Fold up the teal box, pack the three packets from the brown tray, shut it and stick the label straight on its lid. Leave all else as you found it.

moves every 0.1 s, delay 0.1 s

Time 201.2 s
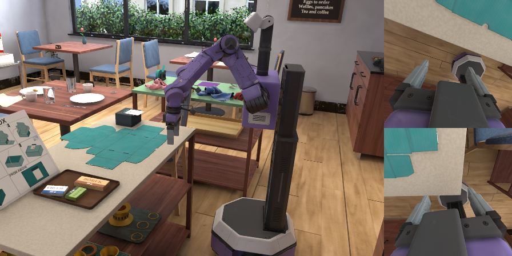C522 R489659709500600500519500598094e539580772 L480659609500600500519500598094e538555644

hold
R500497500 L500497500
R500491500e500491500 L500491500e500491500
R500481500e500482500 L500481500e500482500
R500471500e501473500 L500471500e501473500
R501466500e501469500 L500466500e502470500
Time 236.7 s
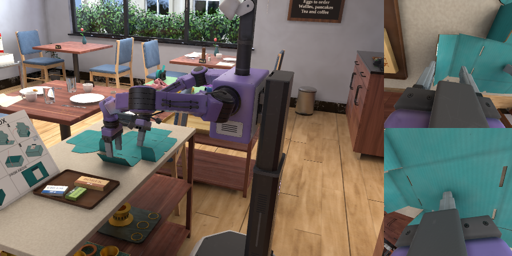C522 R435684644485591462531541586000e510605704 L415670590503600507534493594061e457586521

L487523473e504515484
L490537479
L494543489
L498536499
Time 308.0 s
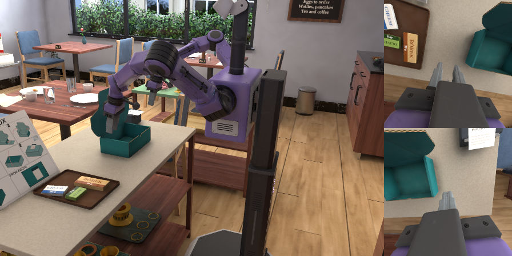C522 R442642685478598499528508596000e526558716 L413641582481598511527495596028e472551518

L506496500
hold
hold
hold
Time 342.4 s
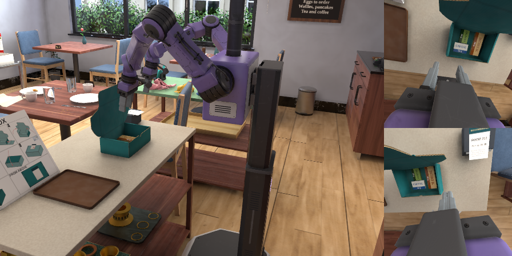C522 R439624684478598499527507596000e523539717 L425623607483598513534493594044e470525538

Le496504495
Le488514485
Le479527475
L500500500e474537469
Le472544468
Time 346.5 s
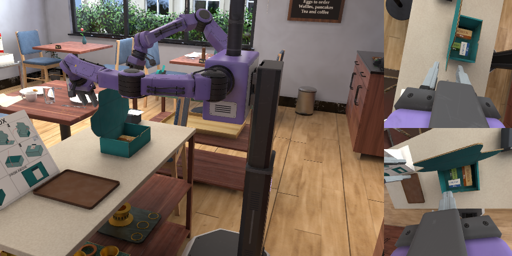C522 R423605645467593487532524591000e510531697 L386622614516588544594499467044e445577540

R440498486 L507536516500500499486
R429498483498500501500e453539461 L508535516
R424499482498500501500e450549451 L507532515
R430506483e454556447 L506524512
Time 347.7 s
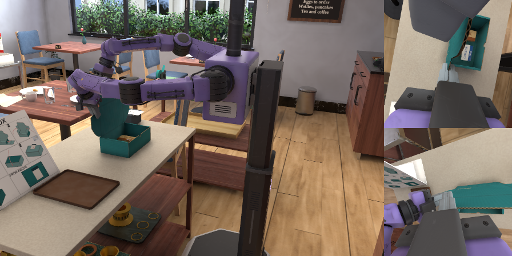C522 R387613634465592484532528591000e485559670 L390639622517588544594499467006e445585544

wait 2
R502500500
R509500497
R518501493499500500500
R527504490498500501500
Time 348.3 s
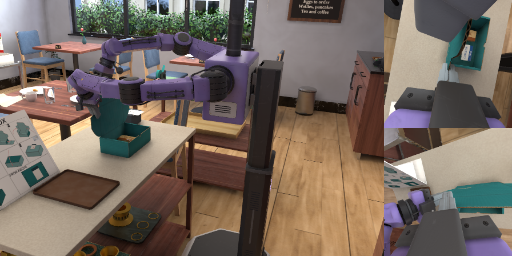C522 R388613634465592484532528591000e486558671 L390639622517588544594499467006e445585544

R532508488496500501500
R533514487496500502500e515478526
R532520488495500502500
R528527489496500502500 L498499500500499499500
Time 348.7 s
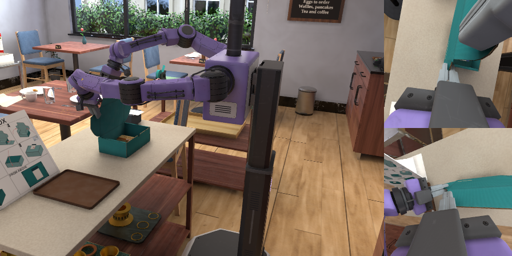C522 R397615631463591481531532590000e490550678 L390639622517588544594499466006e445585544

R523532491496501503500 L498499500
R518536492497502505500
R514538493498502507500
R510540494499503508500
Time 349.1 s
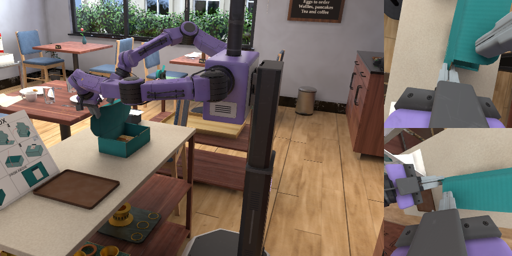C522 R404624628458588478531537588000e493546683 L390639622517588544594499466006e445585544

R506540495499503509500e498495481
R498539498499504510500e495497472
R489536502499504511500e492501465
R483531505500504510500e491504462
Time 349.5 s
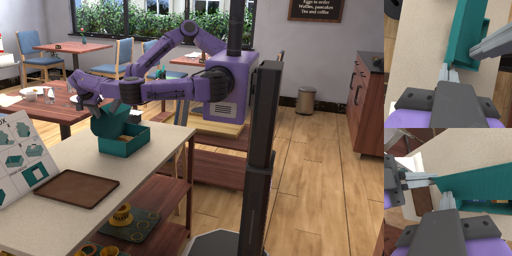C522 R405635627449583478530541586000e493544678 L390639622517588544594499467006e445585544

R479524507500504509500e491507464
R484515505500503506500
R492508503
R507500500501500500500
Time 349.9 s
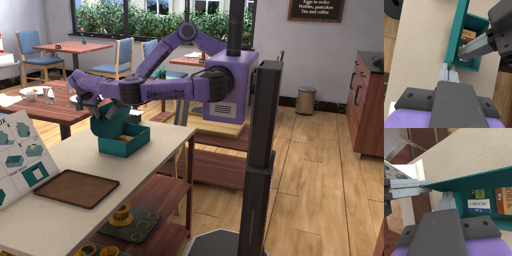C522 R400642629441578480530545584000e491545668 L390639622517588544594498467006e445585544

R523496499503499498520
R541490503506496495500
R553486511510492493500
R555483528512484491500
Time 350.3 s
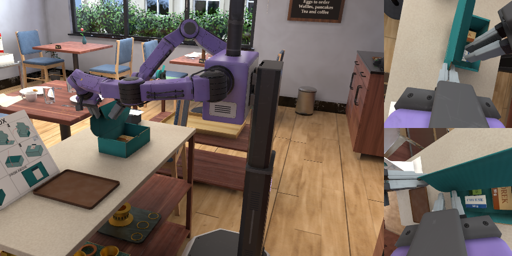C522 R407641629443580481529541586020e493541664 L390639622517588544594498467006e445585544

R551482545514477490500 L501500500500500500520
R545481560515471490500 L500500501
R541481568515468489500e538521608 L499500501
R536481569515465490500e541528594 L497498495
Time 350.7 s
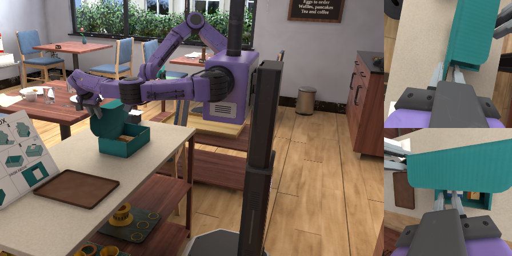C522 R422636643454587482511525596020e501535684 L390639622517588544594498467026e445585544

R530482568514463491524 L495497486500500501504
R520483565512462494500 L493498479497500502500
R508485561509461497500 L491501475494500502500
R496488556507460499500 L490504475492500503500
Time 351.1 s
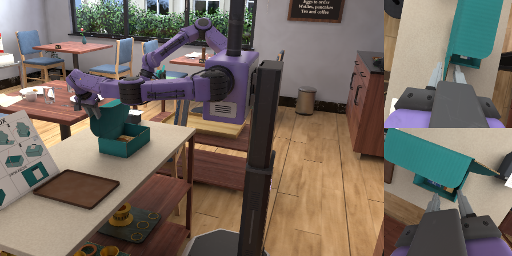C522 R430630664468593481475511596044e512543711 L389638618516589543594499467030e445584542

R487490553505459501500 L490505477492500503500
R481492549503459503500 L493503484494500502500
R478492546501460504500e491534509
R477492544500460504500e485532502
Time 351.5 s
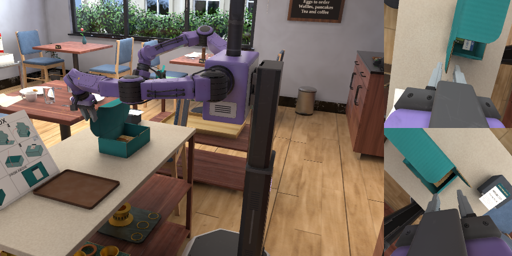C522 R426627680477594474437506577044e516553720 L386639611514592536594499467030e445583541

R476493543500461504500e478531495
R478494539500464504500
R482495532500470504500
R488497521501480503500
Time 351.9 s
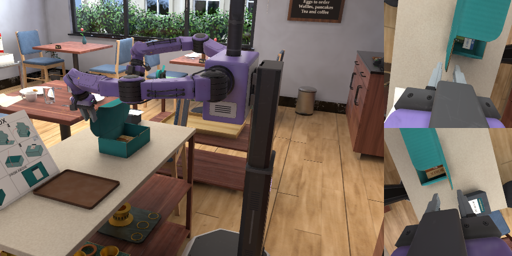C522 R418624693486593465411504545044e510562720 L386639611514593535594498467030e445583541

hold
hold
hold
hold
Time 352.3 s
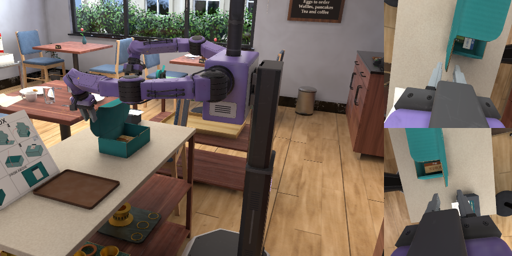C522 R416624696489593464406501533044e506565717 L386639611514592535594498467030e445583541

hold
R500510495500501500500
R500520490500502500500
R500531485500503501500
R499536482500503501486
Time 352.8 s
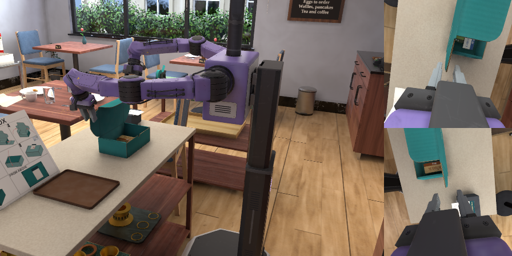C522 R416626695488593465406501534044e506566717 L386639611514592535594498467030e445583541

R498536483500503501500
R497532485 L500501500500500500490
R498526489 L499506501500500501500
R498519492 L499510502
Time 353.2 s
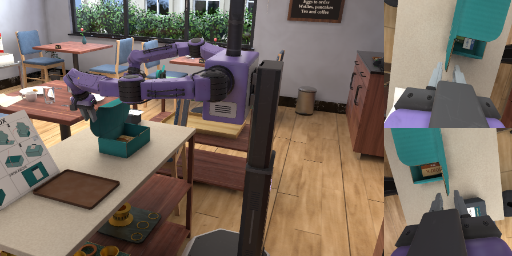C522 R416637690487593465407501537030e505569717 L386639611514592535594498467020e445583541

R499512495 L499510502
R499506497500500500470 L499506501500500501480
hold
hold
